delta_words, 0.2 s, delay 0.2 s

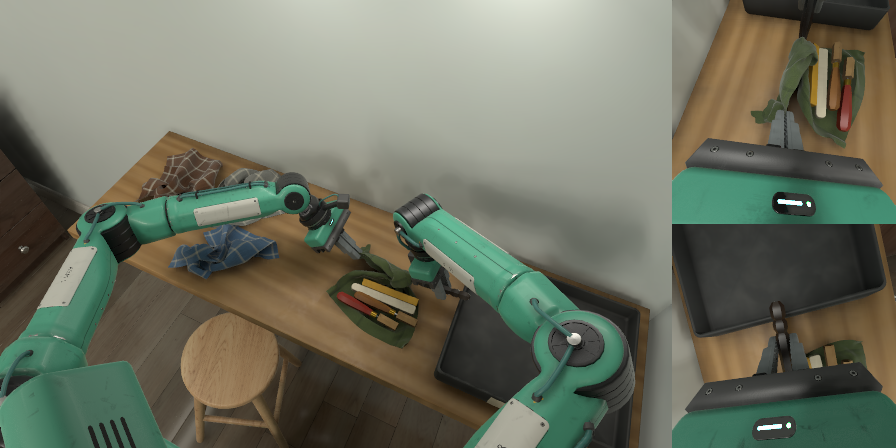R 228 861 469, 36 91 -21, -50 0 -86, 18. L 46 883 574, 64 73 -23, -42 9 -90, 2. Base. Camera 927, 0 80 60, 100 0 0

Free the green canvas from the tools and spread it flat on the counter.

R right 6 near 3 tipright 1 close 17 L right 26 up 1 away 3 tipleft 1 close 2 B500500500
